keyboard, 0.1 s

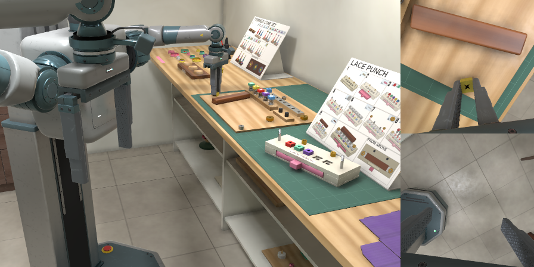R -162 310 635, 0 100 0, -35 0 -94, 128. L 70 553 1797, 0 100 1, -59 0 -81, 21. Base. Camera 1382, 0 39 92, 100 0 0

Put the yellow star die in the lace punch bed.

L> d3 r9 s8 x21
